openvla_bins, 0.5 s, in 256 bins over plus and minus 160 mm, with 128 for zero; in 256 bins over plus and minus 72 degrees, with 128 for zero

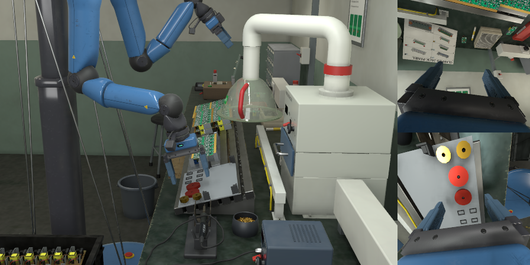R -26 131 1432, 25 93 26, -97 23 11, 94. L 122 -379 1951, 64 68 34, -2 -43 90, 94. Base. Camera 608, 0 -96 -28

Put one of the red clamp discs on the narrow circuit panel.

129 132 129 128 128 128 146 128 128 128 128 128 128 255 128 128 128
